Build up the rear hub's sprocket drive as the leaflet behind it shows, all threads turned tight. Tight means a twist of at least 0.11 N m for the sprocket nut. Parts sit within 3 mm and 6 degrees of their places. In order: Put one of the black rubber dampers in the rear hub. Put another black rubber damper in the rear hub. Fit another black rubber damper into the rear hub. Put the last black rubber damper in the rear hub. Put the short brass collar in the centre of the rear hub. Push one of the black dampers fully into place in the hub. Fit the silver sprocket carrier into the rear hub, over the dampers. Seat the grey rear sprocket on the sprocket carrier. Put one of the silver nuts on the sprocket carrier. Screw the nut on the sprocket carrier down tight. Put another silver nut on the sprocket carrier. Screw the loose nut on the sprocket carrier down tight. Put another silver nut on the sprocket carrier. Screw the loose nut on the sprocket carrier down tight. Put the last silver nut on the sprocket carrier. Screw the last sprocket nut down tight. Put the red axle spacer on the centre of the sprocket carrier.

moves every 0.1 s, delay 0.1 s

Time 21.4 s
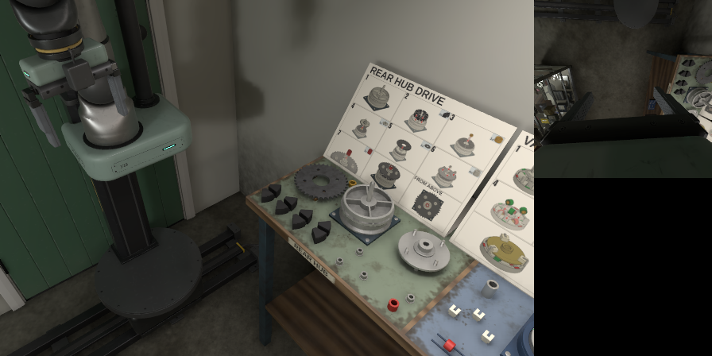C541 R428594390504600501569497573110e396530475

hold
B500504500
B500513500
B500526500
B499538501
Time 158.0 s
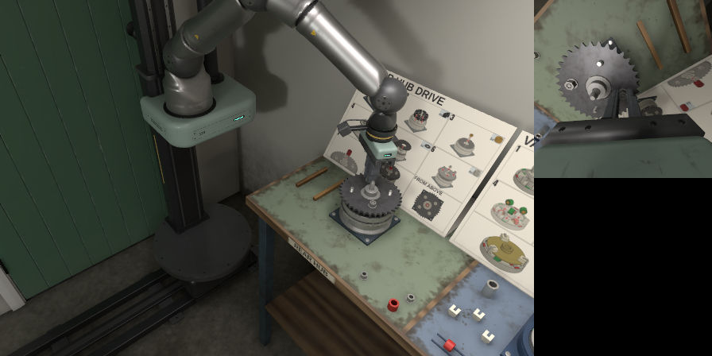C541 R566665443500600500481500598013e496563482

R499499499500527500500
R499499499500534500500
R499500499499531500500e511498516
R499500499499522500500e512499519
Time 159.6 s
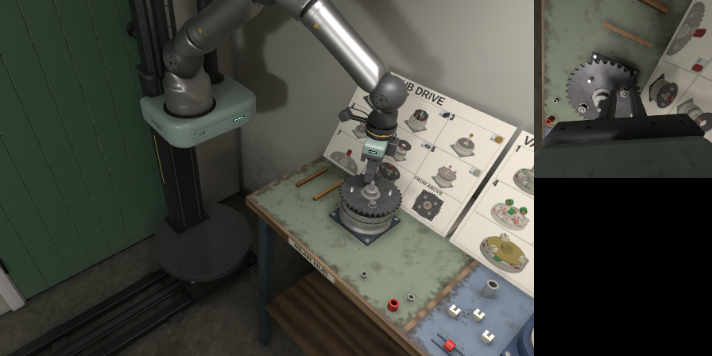C541 R566663442500600500541500591023e501562491

R496470483501476503500
R494485473501462504500
R492501464500452506500
R492508461499447506500
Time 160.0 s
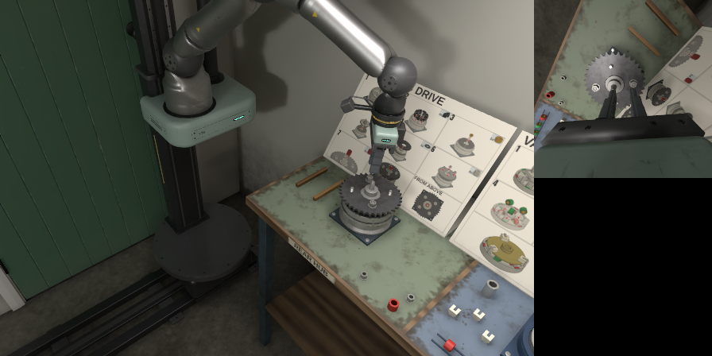C541 R564651435496600500505500600023e499562487

R492511460498445506500
R492511459496445505500
R493511460495445504500
R494511460495445504500
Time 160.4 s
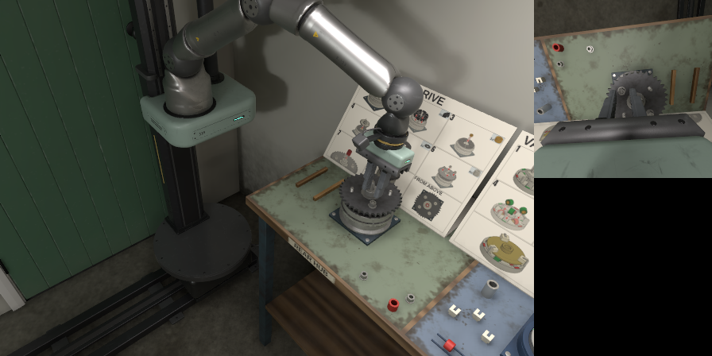C541 R561656417491599491430500571023e499570477

R495511460494445503500
R496511460494445501500e478507475
R497513461494445499500
R497518462494446498500
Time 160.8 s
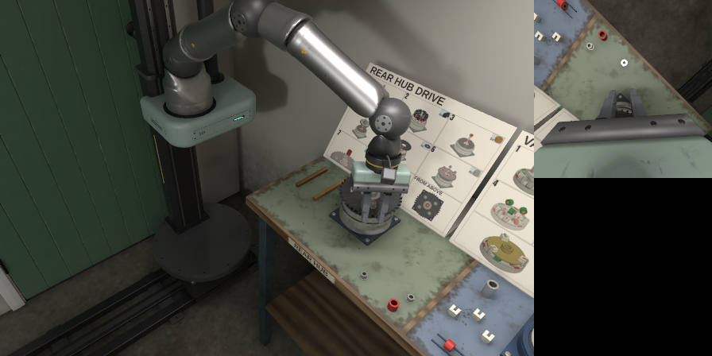C541 R558661399501598478400500495023e492574467

R498528469495455498500
R498540479497469499500
R499541489498483499500
R500530497499494499500
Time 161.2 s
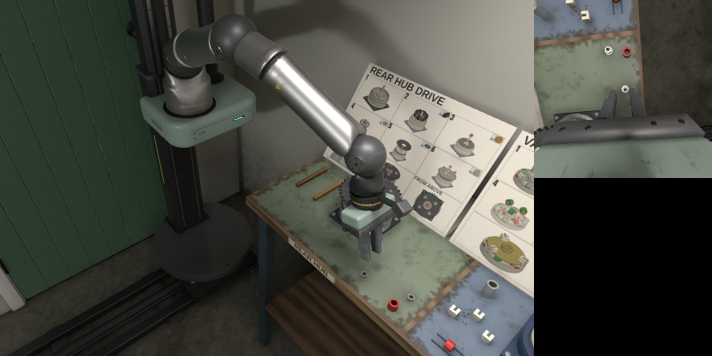C541 R557673385518596479425500434023e483584454

R500516500
R500507500500500500500
R500501500
hold
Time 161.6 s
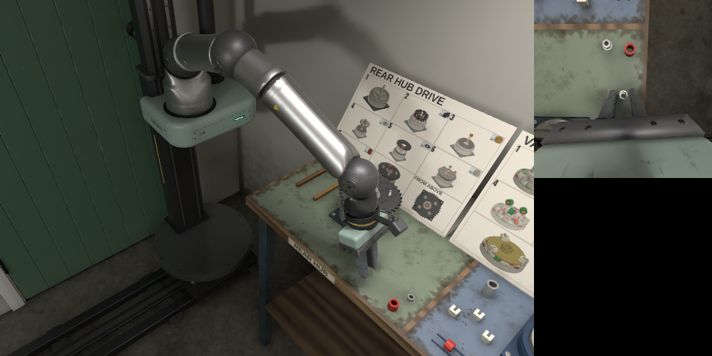C541 R557682385521596479429500430023e483588452

hold
R500505500
R500511501
R500513501
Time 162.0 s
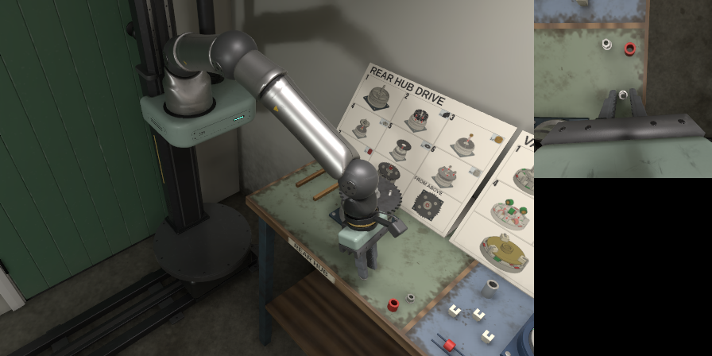C541 R557683385521596479429500430023e484589452

R500512501
R500508500
hold
hold
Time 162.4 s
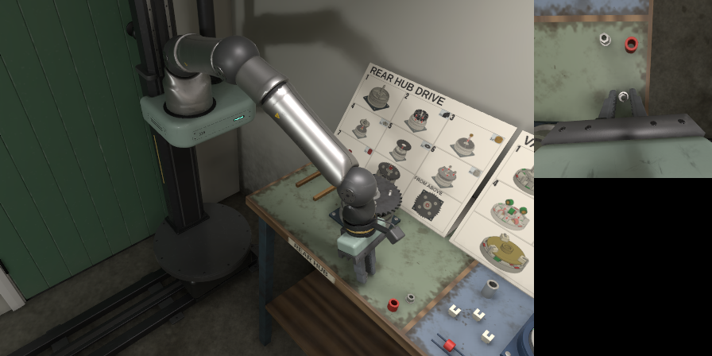C541 R557688385521596479429500430023e484591451

R500499500500500500484
hold
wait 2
R500499500
R500493500
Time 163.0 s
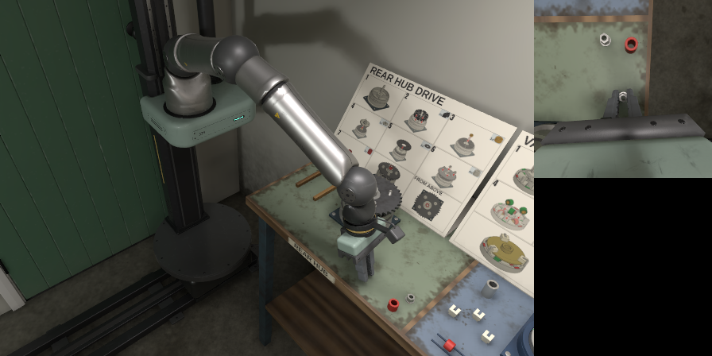C541 R557687385521596479429500430013e484591451

R500485501
R499471505500498500500
R499461512500496500500
R499458526500491500500e483465510
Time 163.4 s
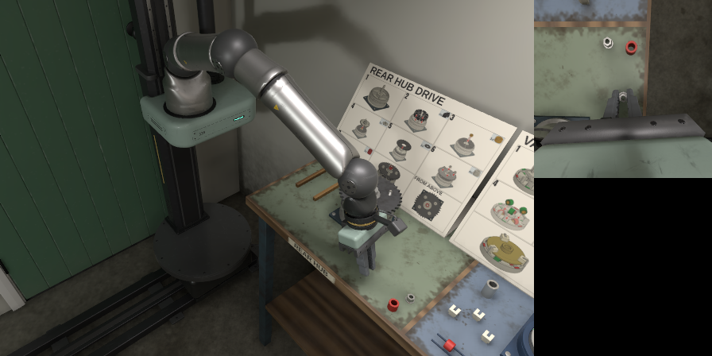C541 R557680386521596479430500429013e483586453

R499464540501486500500
R498471548501483500500
R498477553500481501500
R497480555500480501500
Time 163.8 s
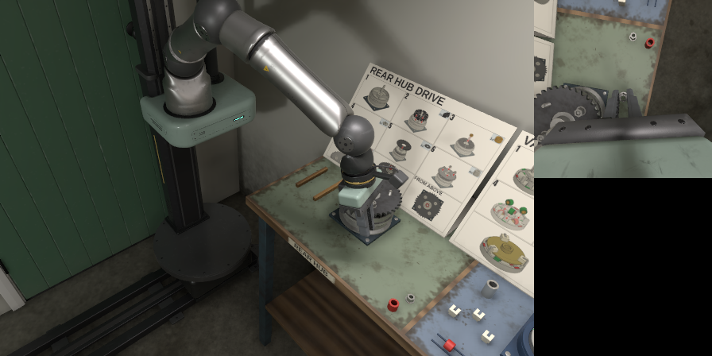C541 R557664402525595483444500417013e475570459

R497480554501481500500
R497482548501483500500
R498487540500486500500
R499497526500491500500
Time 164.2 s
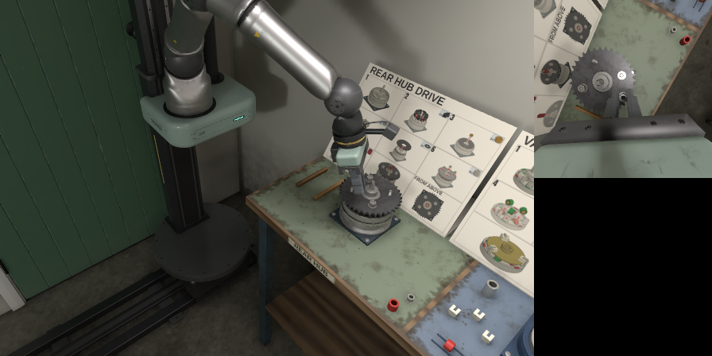C541 R555655425528596491470499405013e467557467

R499506512501496500500
hold
hold
R501500500
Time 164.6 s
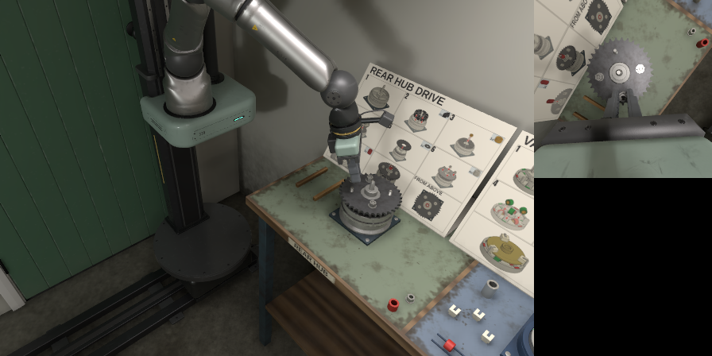C541 R555656432529596494478500402013e466555468

hold
hold
hold
R500506499
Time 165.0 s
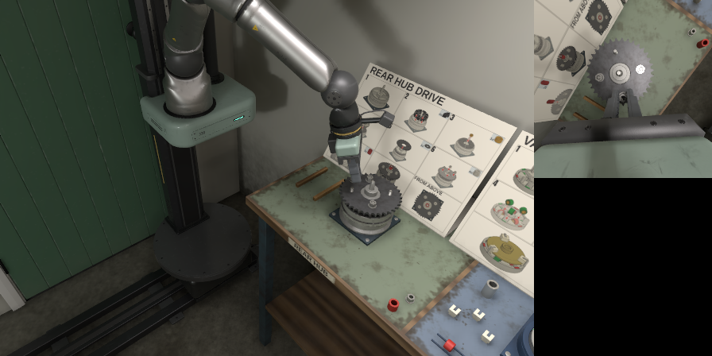C541 R555656432529596494478500402013e466555468

R500512499
R500515500500499501500
R500513500
R500511500500500500500
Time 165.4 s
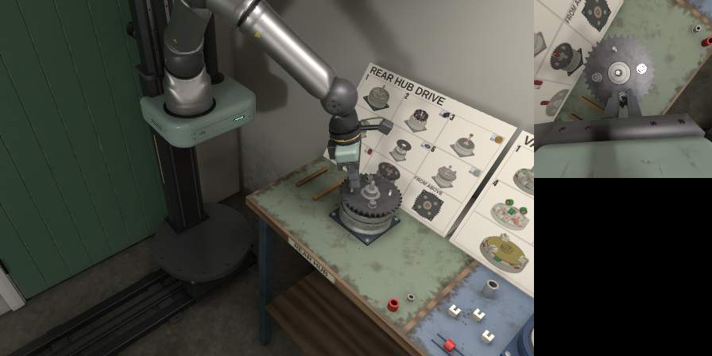C541 R555661432528596494479500402013e467557467

R500508500
R501505500
R500502500
hold
hold
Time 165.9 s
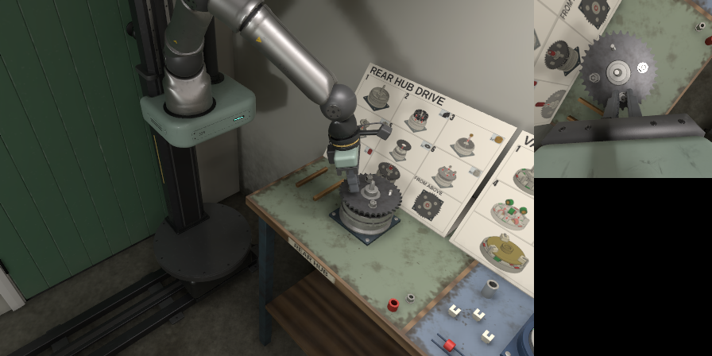C541 R555663432528596494479500402013e468558466

R500502500500500500510
R500502500500500500509
hold
hold
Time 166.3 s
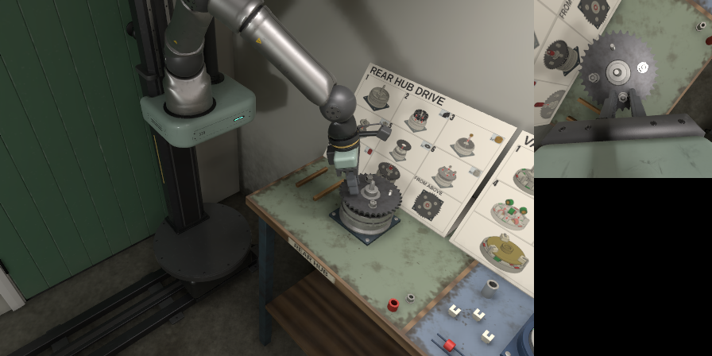C541 R555664432529596494479500402022e468558466

R500499500500496501500
R500500501500490502500
R500501502500478504500
R499500502500464507500
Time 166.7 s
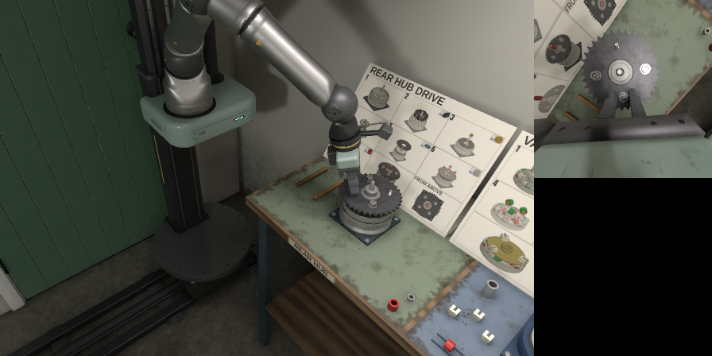C541 R555664432527596497490499400022e468559464

R497500501498454509500e499526477
R497500501496448510500
R497500501495445509500
R498500500493445508500
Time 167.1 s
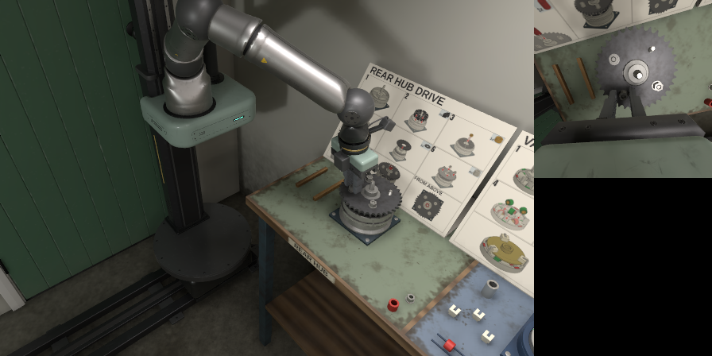C541 R554663433511599507559499419022e467569456

R498500499492445506500
R499500499493444503500
R500500499495444501500e496510492
R500501500498444501500
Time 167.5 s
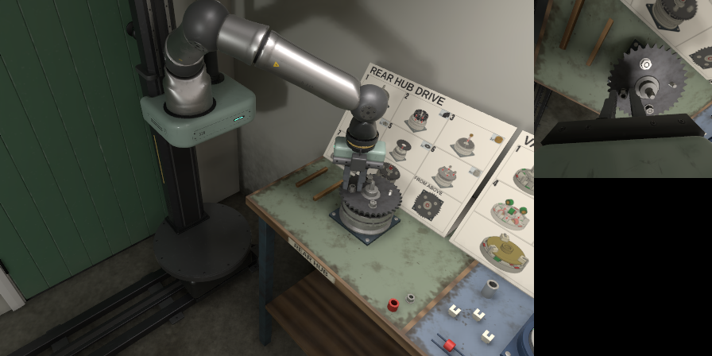C541 R553663432500600501600500492022e470574454

R500501500499444500500
R500500500500444500500
R500500500500446500500e494514490
R501501500500448500500
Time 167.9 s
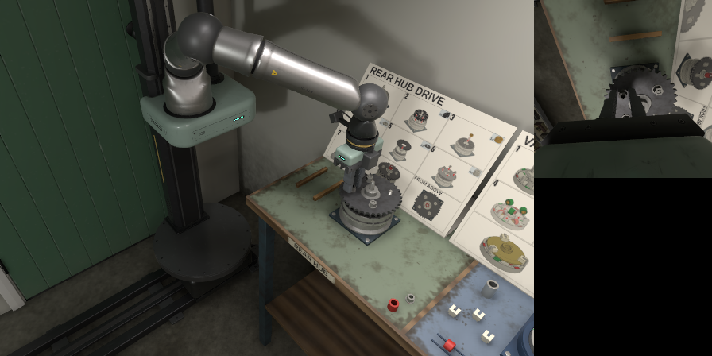C541 R553663432500600500571500570022e468579450

R500501500500458500500
R500500500500472500500
R500500500500485500500
R500500500500494500500
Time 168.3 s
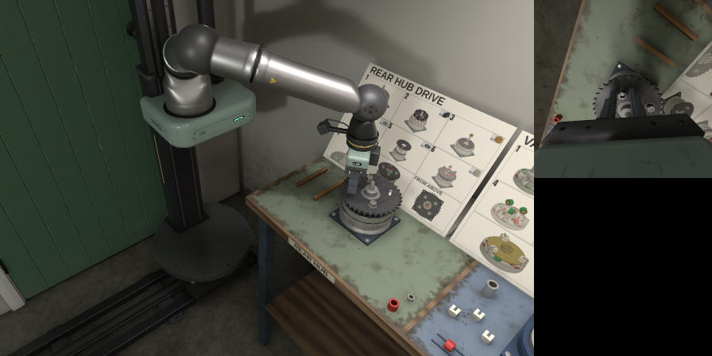C541 R553664432500600500524500597022e466584447

hold
hold
R500500500500501500485
hold
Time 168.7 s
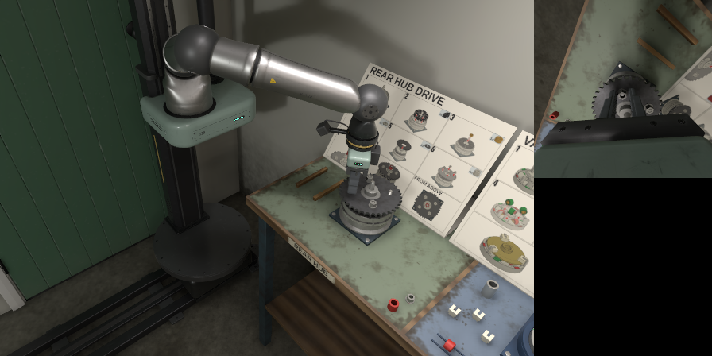C541 R553664432500600500521500598022e466584446

hold
hold
R500500500500502500500
R500500500500512500500e501500500
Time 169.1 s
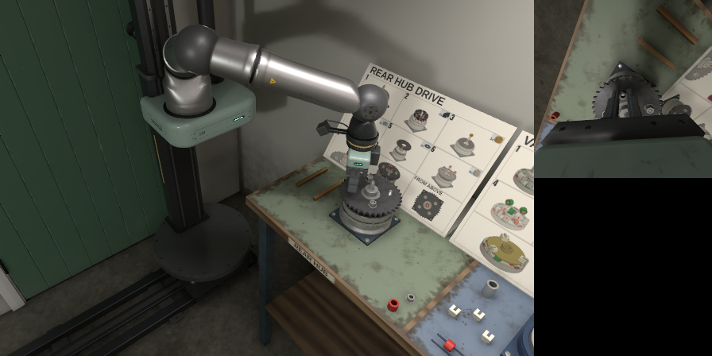C541 R553664432500600500522500598013e466584446

R500500500500524500500
R500500500500539500500
R500500500500551500500
R500500500500556500500e505488508
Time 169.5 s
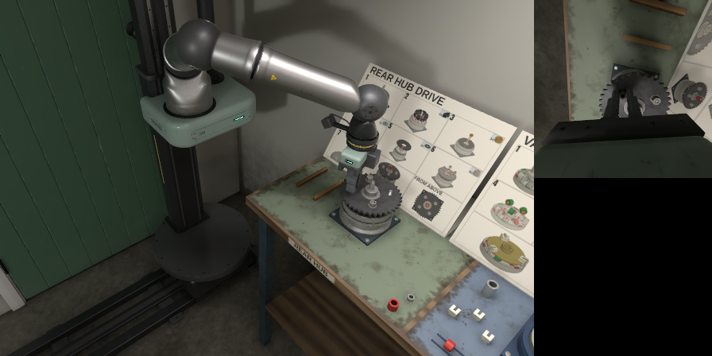C541 R553664432500600500563500577013e467582448

R500500500500556500500
R500500500500556500500
R500500500500557500500
R500500500500557500500e506489510
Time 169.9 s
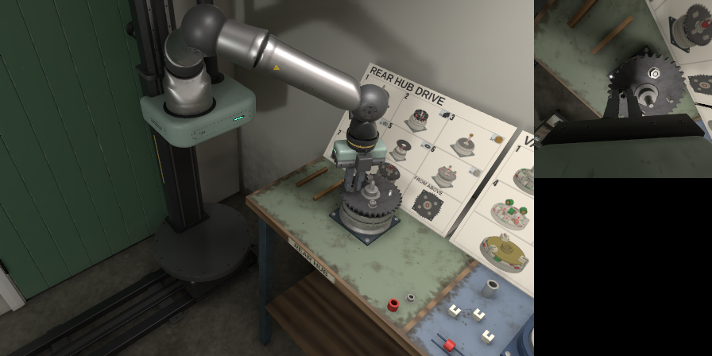C541 R553664432500600500600500502013e470576452

R499500500500556500500
R499500500500556500500
R499500499500556500500
R500500500500556500500
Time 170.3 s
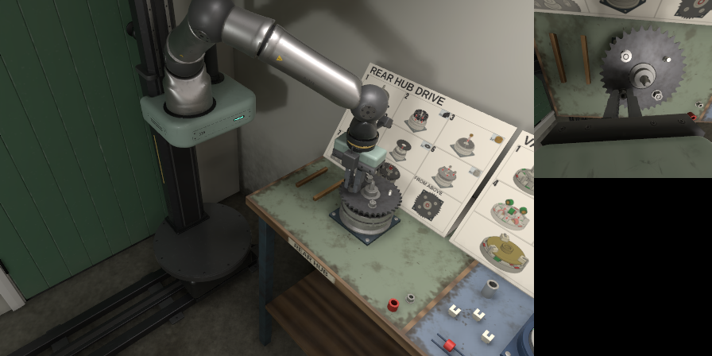C541 R553664432500600500566500425013e473571457

R500500500499557500500e508491512
R500500500499557500500
R499500500500556499500
R500500499500556500500
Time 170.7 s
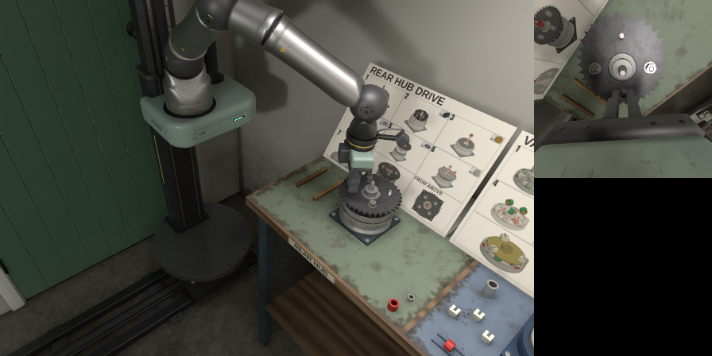C541 R553664432500600500486500401013e477567463

R500499499500556500500
R500500500500556500500
R499500500500557500500
R499500500500557500500e509494512
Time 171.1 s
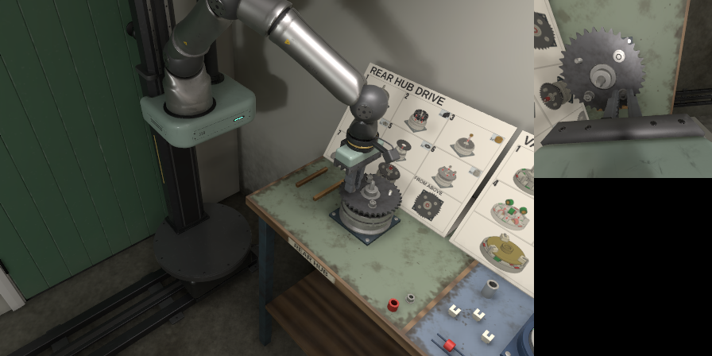C541 R553664432500600500415500447013e482563469

R500500500499556500500
R500500500500556500500
R500500500500556500500
R500499499499556500500e509497512
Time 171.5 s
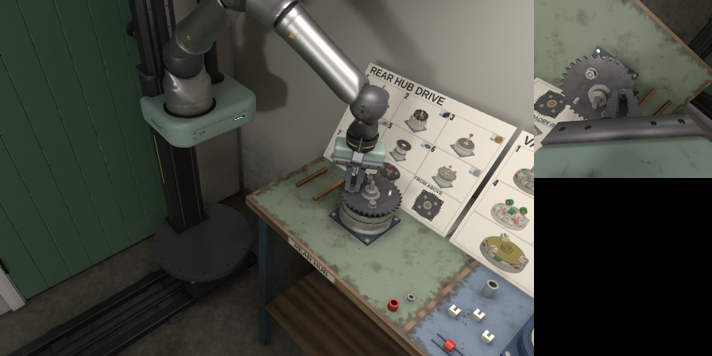C541 R553664432500600501405500530013e487561475

R500499499499556500500
R500500499500556499500
R500499500500556499500
R500499500499557500500
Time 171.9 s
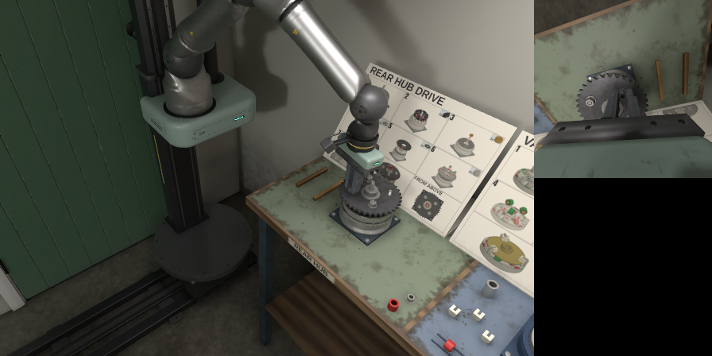C541 R553664432500600500461500592013e491560480

R500499500499555500500
R500499500500544500500
R500499500500531500500
R500499500499517500500
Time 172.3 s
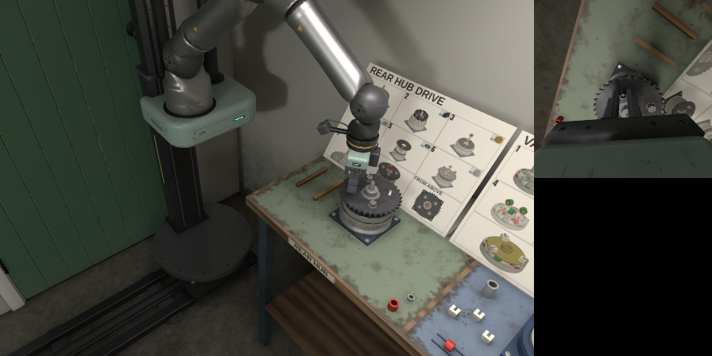C541 R553664432499600500533500594013e496560486

hold
hold
R500500500500500499510
hold
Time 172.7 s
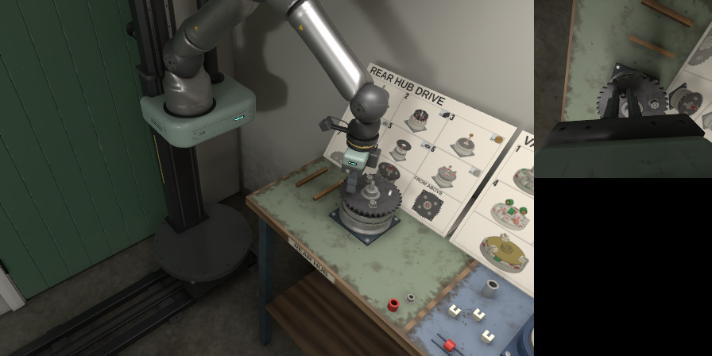C541 R553664432500600500542500591013e497560487

R499500500500499500500
hold
R500500500500498500500
R500500500500488500500e495500494
